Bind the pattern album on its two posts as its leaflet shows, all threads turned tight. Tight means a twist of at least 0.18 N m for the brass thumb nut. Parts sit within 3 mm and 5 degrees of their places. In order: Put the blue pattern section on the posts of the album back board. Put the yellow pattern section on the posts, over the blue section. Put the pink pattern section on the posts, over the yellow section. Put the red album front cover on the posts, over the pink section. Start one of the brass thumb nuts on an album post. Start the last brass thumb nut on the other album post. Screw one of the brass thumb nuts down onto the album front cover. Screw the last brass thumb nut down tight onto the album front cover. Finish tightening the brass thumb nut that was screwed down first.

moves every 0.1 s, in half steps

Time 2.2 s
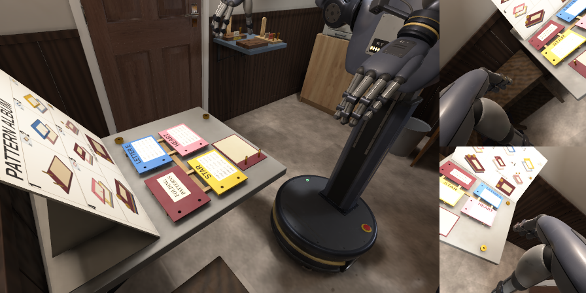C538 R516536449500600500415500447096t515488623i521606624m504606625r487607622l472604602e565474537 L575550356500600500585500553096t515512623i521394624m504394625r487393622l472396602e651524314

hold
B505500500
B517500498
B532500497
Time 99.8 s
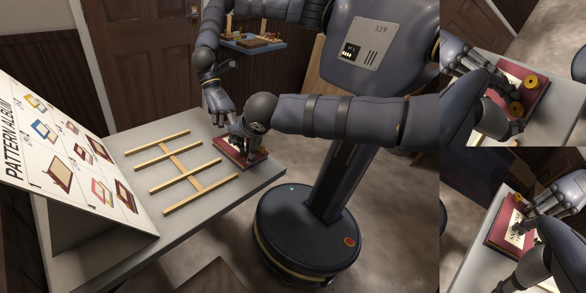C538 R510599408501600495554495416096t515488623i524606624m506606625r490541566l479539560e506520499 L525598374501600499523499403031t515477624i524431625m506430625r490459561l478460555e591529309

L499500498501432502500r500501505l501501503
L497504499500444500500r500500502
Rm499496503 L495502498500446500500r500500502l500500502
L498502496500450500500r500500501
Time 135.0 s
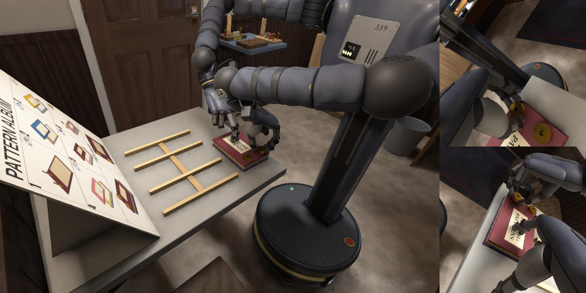C538 R510599408501600495554495416096t515488623i524606624m506607625r490541566l479539560e506519499 L536597382501600501402501481019t516472624i524437625m506438625r490457556l478458551e569530335

L498502496496434502500t500502500i500497500m500497500
Rm499490503 L498504496498402501500t500503500i500496500m500496500e547506431
L497504495500390500500t500504500i500494500m500494500r500501502l500501501
L497502495500388500500m500495500r500502504l501502503e568498420
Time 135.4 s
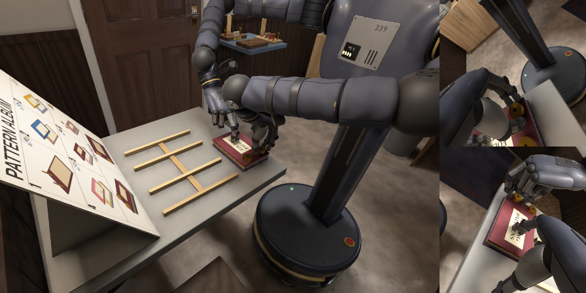C538 R510599408501600495554495416096t515488623i524606624m506607625r490541566l479539560e506520499 L537598382500600499431499428027t515476624i524433625m506434625r490457556l478458551e577532323

L496500497501386502500t500501500m500496500r500503505l501503504
L497500499501388502500r500501506l501501505e570482432
L497502499501390502500
L495502498501402502500r500499503l500500503e542446464
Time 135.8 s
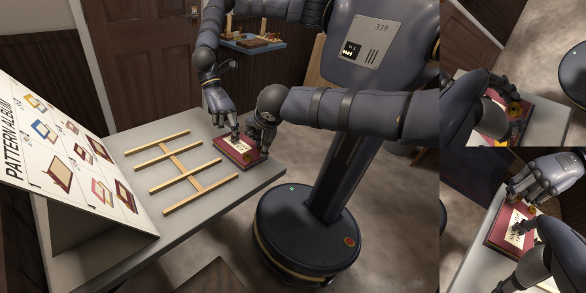C538 R510599407501600495554495416096t515488623i524606624m506606625r490541566l479539560e506519499 L537598382500600499507498400032t515477624i524430625m506430625r490459563l479461557e592528308

L496500500503426501500r500500502
L496500500501448502500r500500502l500500502e510448493
L497502499501456502500
L497500499500456500500r500501501e491436512
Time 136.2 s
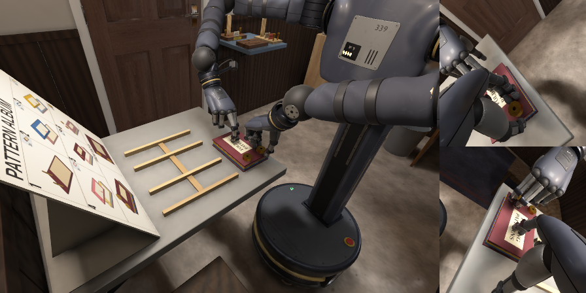C538 R510599408501600495554495416096t515488623i524606624m506606625r490541566l479539560e506520499 L536598382500600499551500414032t515477624i524430625m506430625r490459565l478461559e595516306

L497500499502456499500r500501501
L499502498502456499500
L499504498500452500500
L496502497500450500500
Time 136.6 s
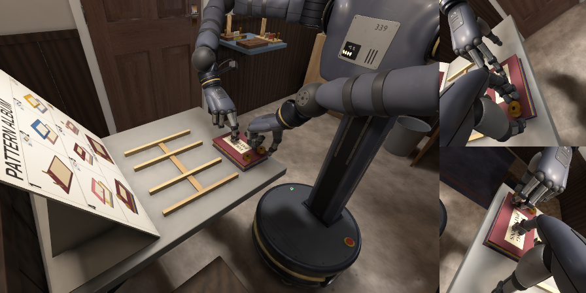C538 R510599408501600495554495416096t515488623i524606624m506607625r490541566l479539560e506519499 L537598382500600500573500432032t515477624i524430625m506430625r490460566l478461559e595514306

L494500497500450500500e507548492
L495502498499436498500
L496502500500410500500e479562516
L496502500501394502500
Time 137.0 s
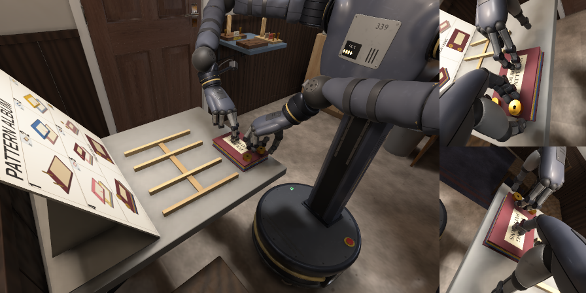C538 R510599407501600495554495416096t515488623i524606624m506606625r490541566l479539560e506519499 L537598382501600500598499481032t515477624i524430625m506430625r490460566l478461559e594526307

L496500500500388500500e437554557
L496502500499388498500
L496504500497390499500e434552579
Rm500491503 L498504501497418499500
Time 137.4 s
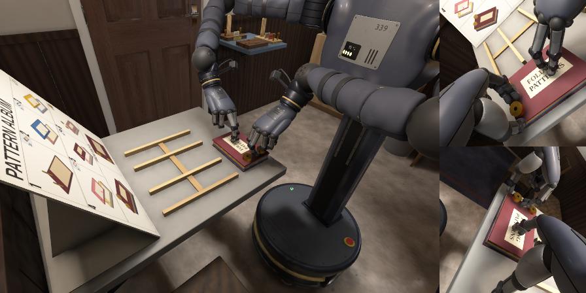C538 R510599408501600495554495416096t515488623i524606624m506606625r490541566l479539560e506519499 L536597382500600501586500551032t515477624i524430625m506430625r490460566l478461559e581538320

L500502500497462499500
hold
hold
Lt500499500
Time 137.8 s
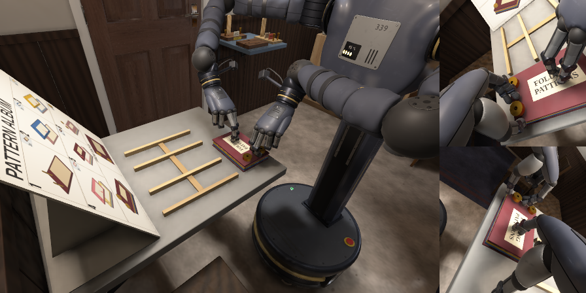C538 R510599407501600495554495416096t515488623i524606624m506606625r490541566l479539560e506519499 L536597382499600500569501573032t515477624i524430625m506430625r490460566l478461559e579541324

Lt500495500i500508500m500508500
Lt500495500i500509500m500510500
Rm499491503 Lt500495500i500504500m500504500
L497502499502502499500t500495500i499499500m500501500
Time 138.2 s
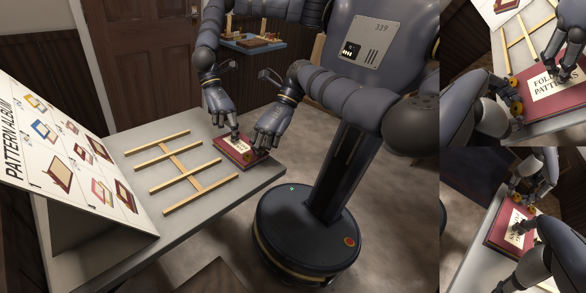C538 R510599407501600495554495416096t515488623i524606624m507606625r490541566l479539560e506519499 L536597382500600499569501572021t515472625i524436626m506437625r490460566l478461559e579541324

Lt500499500i499501500
L497500499500508500500t500495499i499505499m500504499r500500499l500500499
L497502499500546500500t500491497i499509498m500507498r500500497l501500497e520474469
L497502499501588497500i499507498
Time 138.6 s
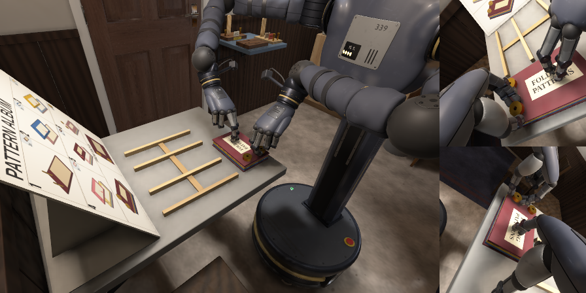C538 R510599408501600495554495416096t515488623i524606624m506607625r490541566l479539560e506519499 L536597382500600500574500567020t515471625i524436626m506437625r490460566l478461559e581538321

L499502498501608497500m500505498r500500497e561448428
L500502500502610499500r500500497l501500498
L500502500502612499500t501490497i499506498m500506498l500500498e561442444
L500502500502608499500t501489497i499508498r500500497l500500498
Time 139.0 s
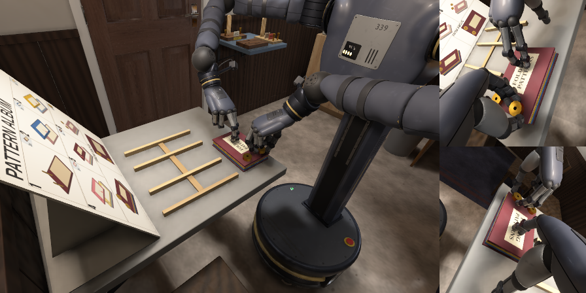C538 R510599407501600495554495416096t515488623i524606624m506606625r490541566l479539560e506519499 L536597382501600499599499484018t515470624i524436625m506437625r490460561l479461555e593527307

L500502500502584499500t501488497m499507497r500500497l500500498
L500502500502560499500m499508497l500499498e502444499
L500502500504550498500r500499498l500499498e485426515
Rm499491502 L501502502503548496500t501489497r500499498l500499498
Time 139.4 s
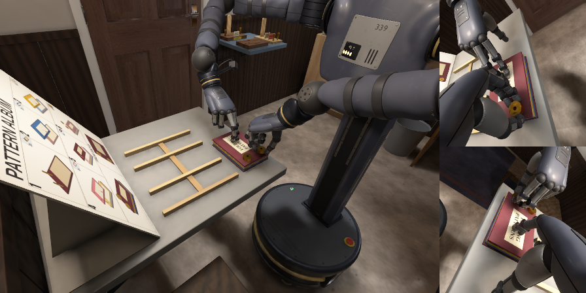C538 R510599407501600495554495416096t515488623i524606624m507606625r490541566l479539560e506519499 L536597382500600499577500436018t515470624i524437625m506437625r490460558l479460553e594513307

L500502500501544497500
L497502499500538500500e486474517
L497502499500534500500r499499499l500499499
L499502498501536497500t500492498i499505499m501504499e516564475
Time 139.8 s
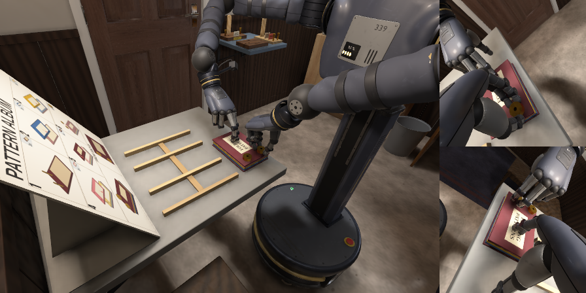C538 R510600408501600495554495416096t515488623i524606624m506607624r490541566l479539560e506520499 L536597382499600499557500418018t515471624i524438625m505438625r490459557l478459552e591507310

Rm499490503 L499502498501536497500t500491498r499498499e515576478
L500502500500536500500t500489497i499506498m500505498e509570488
Rm499491504e494498485 L500502500500544500500t501488496m500506497e504568495
L499502498499568498500t501487496i499507498r500499500e489588513
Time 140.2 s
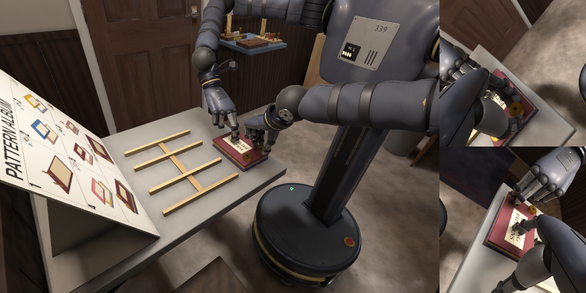C538 R510599408501600495554495416096t515488623i524606624m506607625r490541566l479539560e506520499 L536597382500600500528500404018t514471624i524438625m506438625r490458556l478458551e594523307

L499504498499594498500i499506498
L499502498500606500500t501490497i499505498
L499502498500610500500t501491498m500505498e430514565
L499502498499612498500t501492498i500504499
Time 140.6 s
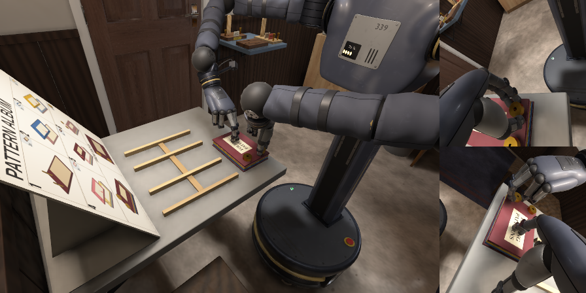C538 R510599407501600495554495416096t515488623i524606624m506607625r490541566l479539560e506520499 L536598382500600500465500406018t514471624i524438625m506438625r490457556l478458551e583533317

L499502498499612498500t502490498m500504499e433494577
Rm499490503 L499502498500612500500t502488497i499505499m500505498e439480576
L499500498500604500500t501487496
L498500496497564499500t500486496i499505498e473486542
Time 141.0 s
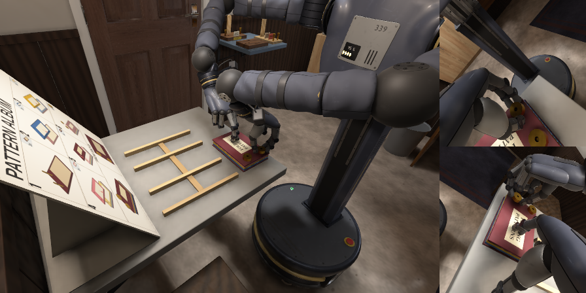C538 R510599408501600495554495416096t515488623i524606624m506607625r490541566l479539560e506520499 L536597382499600501407500463019t516472624i524438625m506439625r490457556l478458551e571531332

L498502496497522499500i499506498
hold
hold
Lt500490498i499504499m500504499
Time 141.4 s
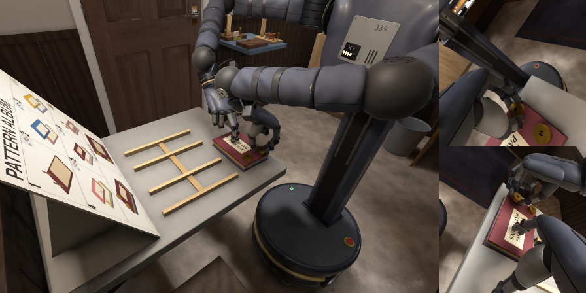C538 R510599407501600495554495416096t515488623i524606624m506607625r490541566l479539560e506520499 L536598382500600500402500481018t515472624i524438625m506439624r490457556l478458551e569530334

L499502498500492500500t500496500i500501500m500501500
L498502496500454500500t500501500i500499500m500499500
L498502496500412500500t500502500i500498500m500498500e536508444
L498502496500394500500t501503500i500496500m500497500
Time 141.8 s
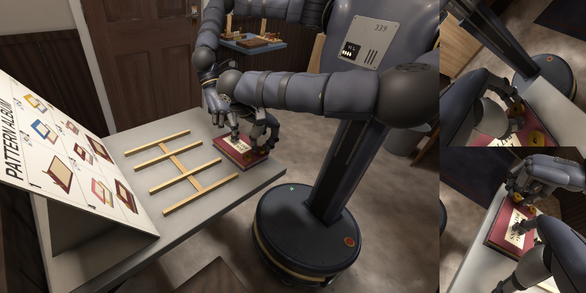C538 R510599408501600495554495416096t515488623i524606624m506607625r490541566l479539560e506520499 L536597382500600500414500450022t515474624i524437625m506437625r490457556l478458551e573531328

L498502496500390500500t501504500i500495500m500496500e561502424
Rm499490503 L497502499501390502500t500503500i500495500m500494500r500502503l500502504
L496502497501390502500t500501500i500496500r500503504l500501503e572484427
L496502497501390502500r500502506l501502506
